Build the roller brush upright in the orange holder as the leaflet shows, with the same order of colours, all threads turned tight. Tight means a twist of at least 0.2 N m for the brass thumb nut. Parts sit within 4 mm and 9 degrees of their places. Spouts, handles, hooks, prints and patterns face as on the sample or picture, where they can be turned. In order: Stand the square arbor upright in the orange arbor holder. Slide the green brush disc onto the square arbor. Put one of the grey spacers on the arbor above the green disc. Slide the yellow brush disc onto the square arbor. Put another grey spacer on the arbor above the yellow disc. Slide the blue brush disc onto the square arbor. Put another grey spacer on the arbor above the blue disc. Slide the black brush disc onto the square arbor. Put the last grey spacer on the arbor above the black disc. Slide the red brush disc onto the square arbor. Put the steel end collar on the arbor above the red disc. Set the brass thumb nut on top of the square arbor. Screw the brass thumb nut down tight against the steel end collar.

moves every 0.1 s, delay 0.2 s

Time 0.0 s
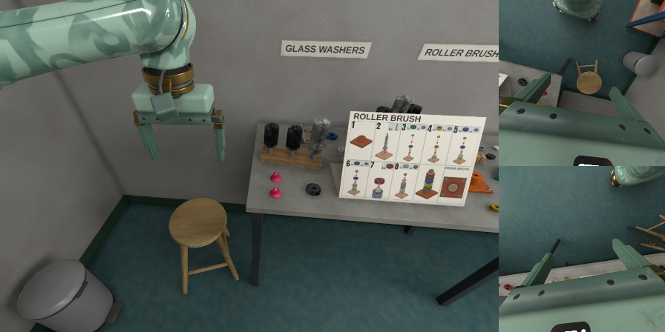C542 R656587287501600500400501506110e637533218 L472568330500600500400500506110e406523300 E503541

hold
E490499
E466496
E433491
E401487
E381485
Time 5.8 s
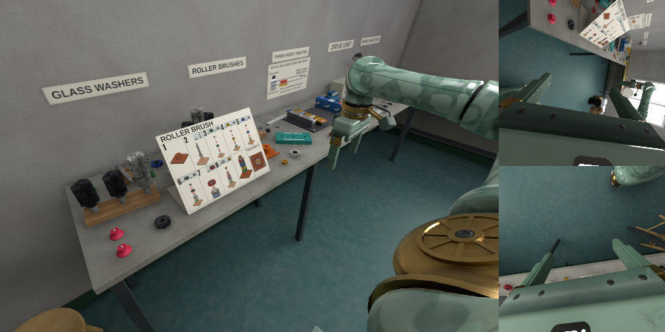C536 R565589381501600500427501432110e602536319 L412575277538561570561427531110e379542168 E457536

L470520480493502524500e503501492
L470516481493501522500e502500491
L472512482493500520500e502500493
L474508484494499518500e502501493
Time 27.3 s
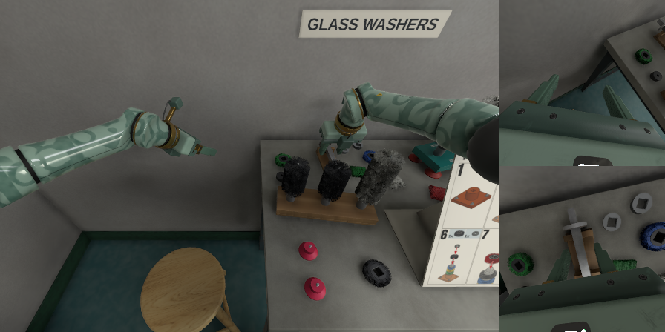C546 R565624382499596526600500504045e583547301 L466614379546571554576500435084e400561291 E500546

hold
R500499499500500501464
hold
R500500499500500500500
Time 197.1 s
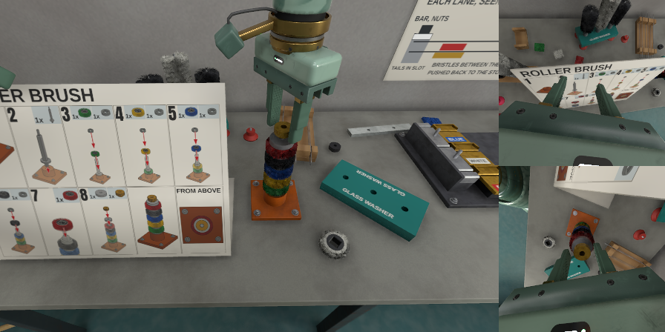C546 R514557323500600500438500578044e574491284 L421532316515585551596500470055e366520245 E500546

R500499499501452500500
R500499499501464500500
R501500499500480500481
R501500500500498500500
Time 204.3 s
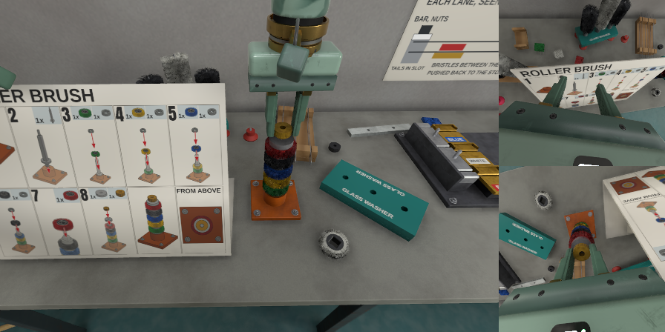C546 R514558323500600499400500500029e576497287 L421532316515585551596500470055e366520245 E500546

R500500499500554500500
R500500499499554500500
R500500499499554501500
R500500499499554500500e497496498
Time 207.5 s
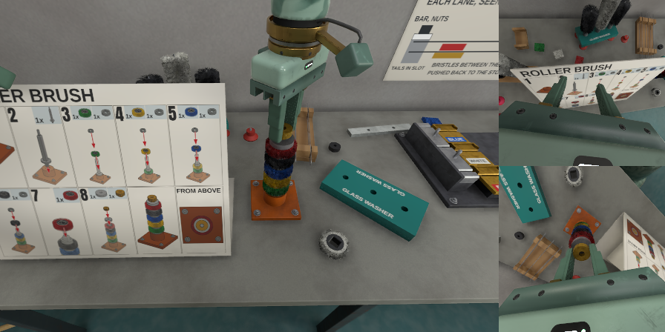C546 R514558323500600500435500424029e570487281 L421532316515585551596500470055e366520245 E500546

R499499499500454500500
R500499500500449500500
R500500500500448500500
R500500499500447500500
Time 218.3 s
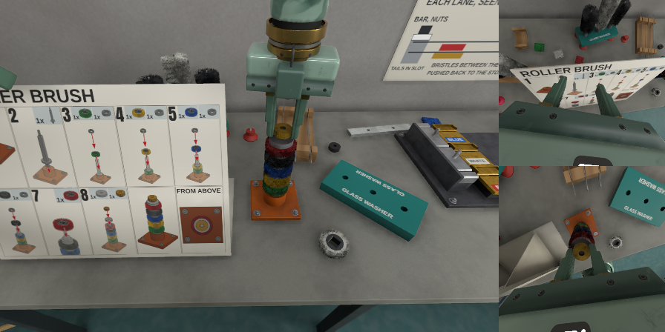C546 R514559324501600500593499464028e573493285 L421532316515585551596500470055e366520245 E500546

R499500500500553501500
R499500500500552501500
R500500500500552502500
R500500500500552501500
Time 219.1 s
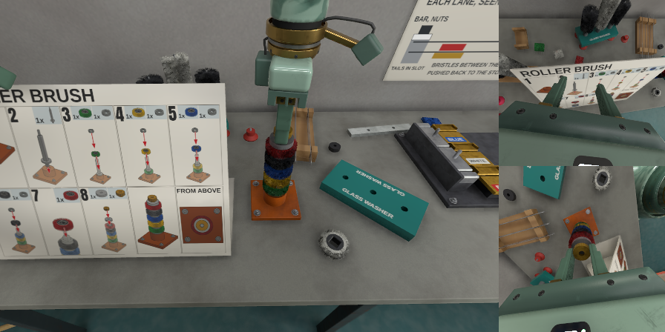C546 R514559323500600499474499404028e572490283 L421532316515585551596500471055e366520245 E500546

R500499500500512500500
hold
hold
R500499499500492500515
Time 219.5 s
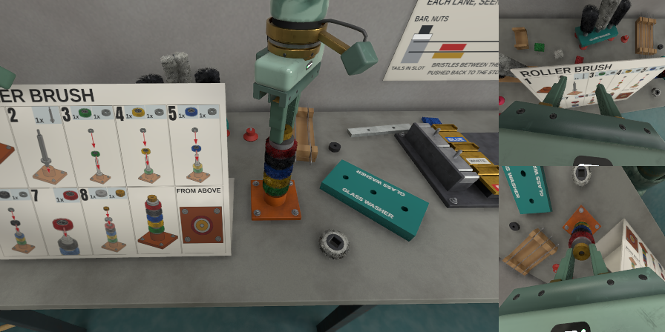C546 R514559324500600499445500416028e570488282 L421532316515585551596500470055e366520245 E500546

R500499499500482501500
R500499499500468501500
R501500500501455500500
R500500500501448500500
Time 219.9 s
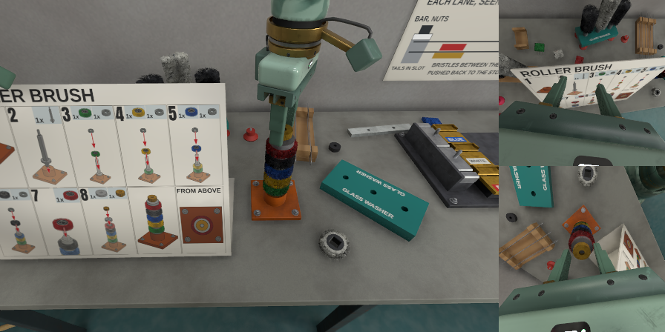C546 R514559324500600499462499408043e571489282 L421532316515585551596500470055e366520245 E500546

R500499499500447500500
R500499499500447500500
R500500499501447500500
R500500500501447500500
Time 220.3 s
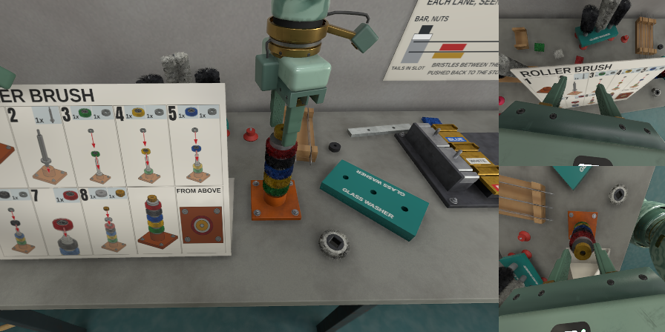C546 R514559323500600499546499411043e573492284 L421532316515585551596500470055e366520245 E500546

R500500500500447500500e501502501
R500499500500447500500
R500499499501447500500
R501499499501448500500
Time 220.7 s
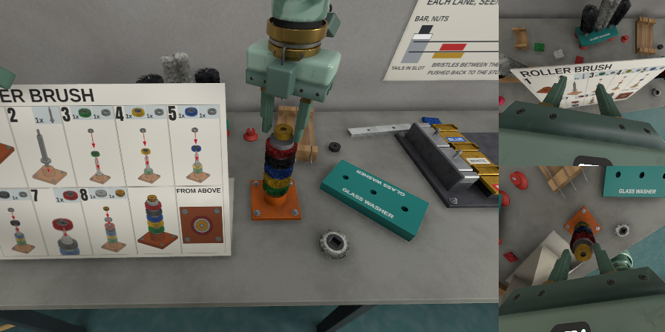C546 R514559324500600499592500462043e574493285 L421532316515585551596500470055e366520245 E500546

R501499499501448500500
R500500499500447500500
R500500499500447500500
R500500500500447500500
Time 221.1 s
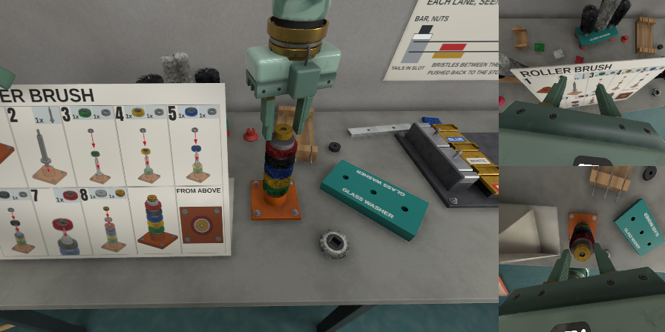C546 R514559323500600500592500539043e575494286 L421532316515585551596500470055e366520245 E500546

R500499500500447500500e500500500
R500499500501447500500
R500499499501447500500
R500500499500447500500
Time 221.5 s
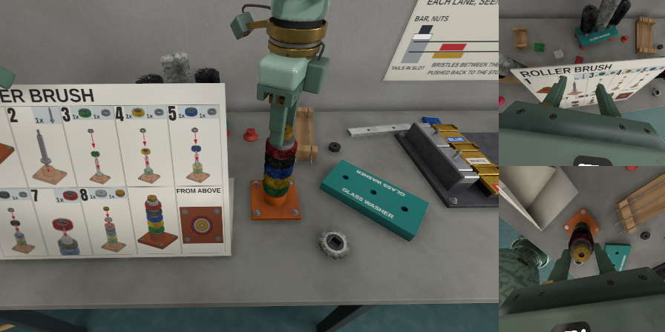C546 R514559324500600500527500596043e575495287 L421532316515585551596500470055e366520245 E500546

R500500499500447500500
R500500499500447500500
R500499499500447500500
R500499500500447500500
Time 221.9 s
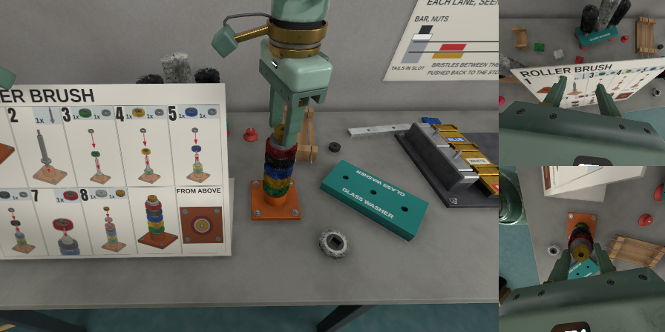C546 R514559323500600499459501591043e576497287 L421532316515585551596500470055e366520245 E500546

R500499500501447500500
R500500500500448500500e500499499
R501500499500450500500
R500499499500461500500
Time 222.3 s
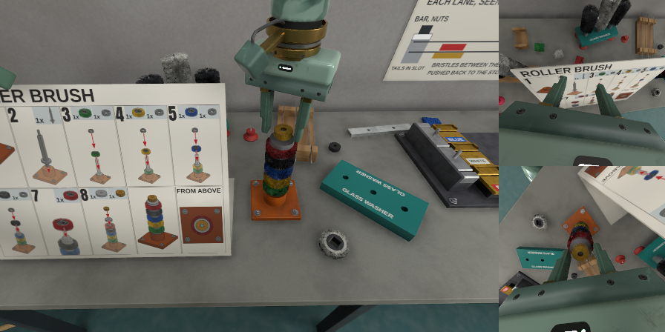C546 R514559324500600499403500525043e576497288 L421532316515585551596500470055e366520245 E500546

R500499499500477500481
R500500500500496500500
R500500500500514500500
R500500499500533500500
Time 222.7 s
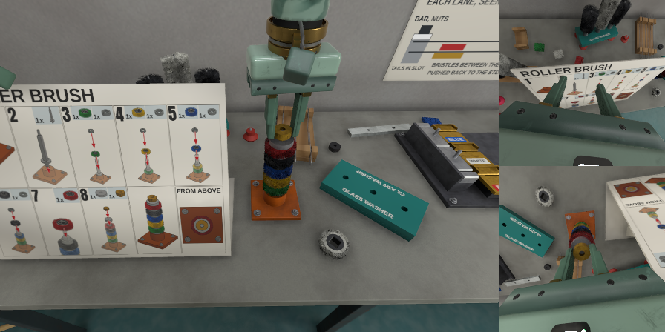C546 R514559324500600499401500487029e576497288 L421532316515585551596500470055e366520245 E500546

R500500499500547500495
R500500500500553500500
R500500500499554500500
R500500499499554500500e499497498
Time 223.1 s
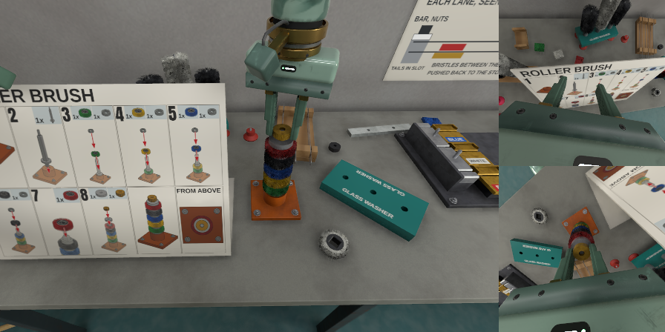C546 R514559324500600500413500549029e576497288 L421532316515585551596500470055e366520245 E500546

R500500499500554500500
R500500499500554500500
R500500500500554500500
R500500500499554500500
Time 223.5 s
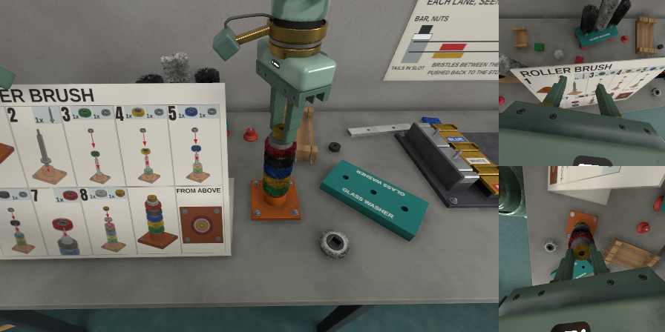C546 R514559323500600500466501594029e575496287 L421532316515585551596500470055e366520245 E500546

R500500500500552501500
R500500500500487500500
hold
hold
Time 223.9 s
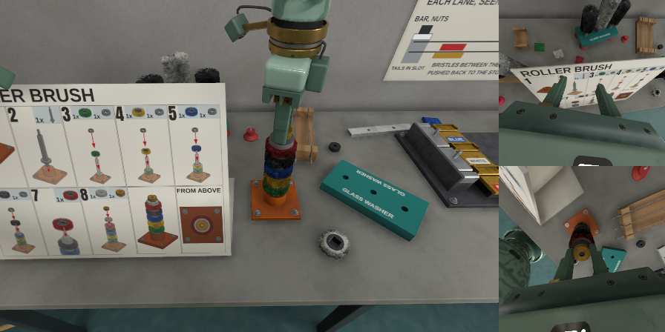C546 R514559323500600499515501599029e575496287 L421532316515585551596500470055e366520245 E500546

hold
hold
R500499500500499500492
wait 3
R501499500500500500500
R501499500500505500500
R500499500500510500500
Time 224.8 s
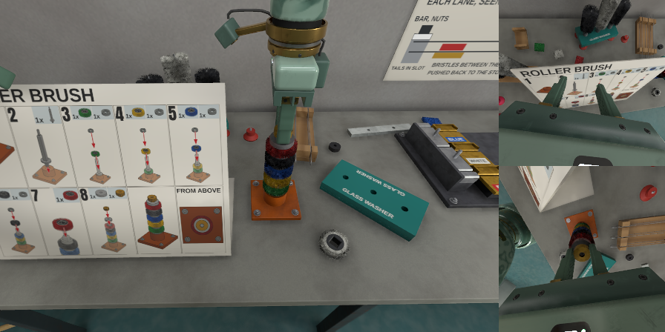C546 R514559323501600499504501600028e575496287 L421532316515585551596500470055e366520245 E500546

R500499500501512500500
R500499499501512500500
R501499500501512500500
R501499500500513500500
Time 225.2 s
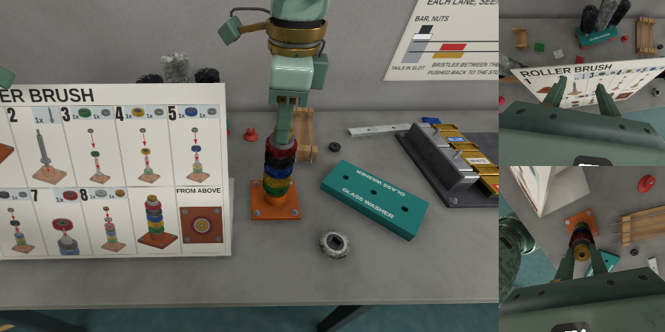C546 R514559323500600499518501598028e575496287 L421532316515585551596500470055e366520245 E500546

R500499500500514500500
R500500500500497500500
hold
hold
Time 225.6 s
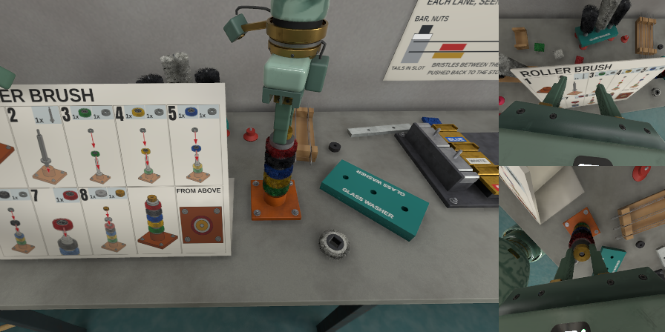C546 R514559323500600499531501595028e575496287 L421532316515585551596500470055e366520245 E500546

hold
hold
R500500499501500500540
R500500499501500500540
R500499499500500500521
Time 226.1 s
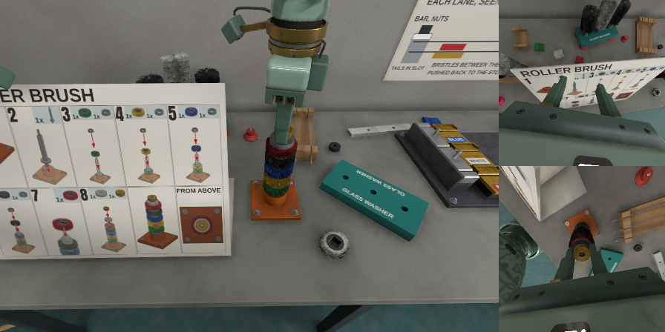C546 R514559323500600499525501597049e575496287 L421532316515585551596500470055e366520245 E500546

hold
R500496500
R500486500
R503476498
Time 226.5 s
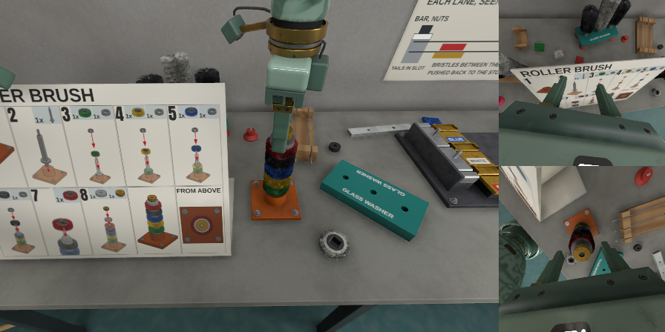C546 R514559323500600499525501597070e575496287 L421532316515585551596500470055e366520245 E500546

R513470492
R524470487
R535479483
R539490481
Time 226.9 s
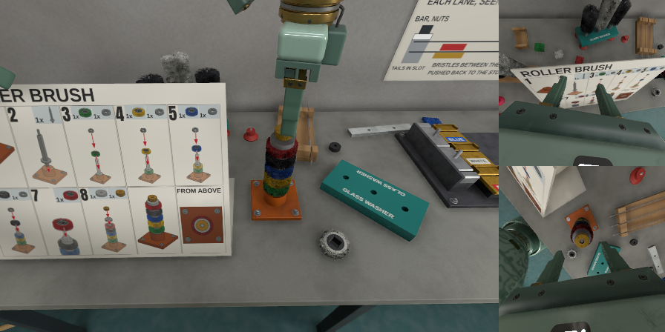C546 R518549321500600499525501597070e577492284 L421532316515585551596500470055e366520245 E500546

R534496483
R524497488
R512499494
hold
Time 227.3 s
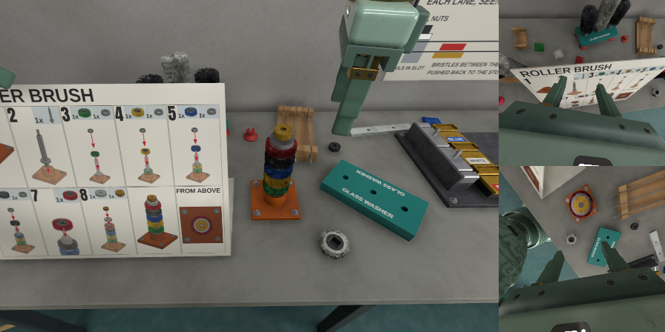C546 R532544314500600500525500597070e591490276 L421532316515585551596500470055e366520245 E500546

R500500499
hold
hold
hold
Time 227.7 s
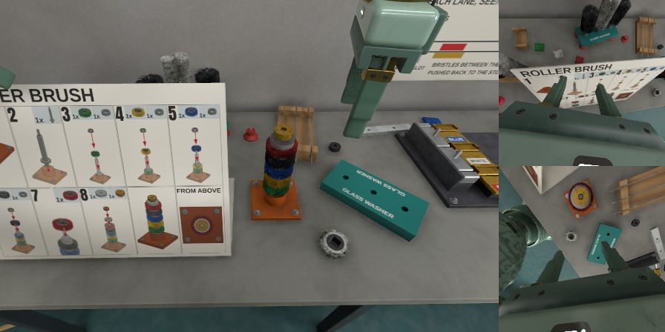C546 R534544313500600499525501597070e594490274 L421532316515585551596500470055e366520245 E500546

hold
hold
hold
hold
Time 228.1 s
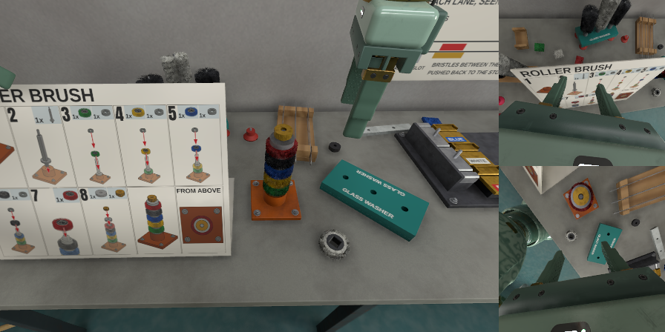C546 R534544313500600499525501597070e594490274 L421532316515585551596500470055e366520245 E500546

hold
hold
hold
hold
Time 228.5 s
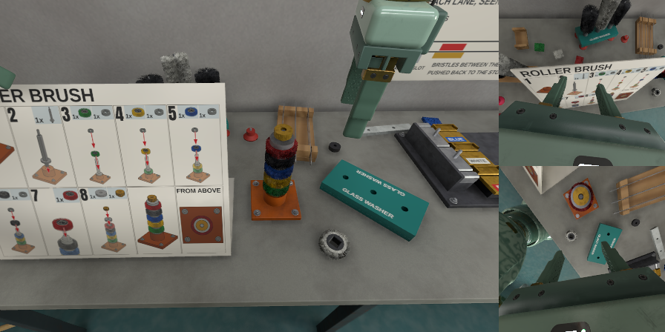C546 R534544313500600499525501597070e594490274 L421532316515585551596500470055e366520245 E500546

done
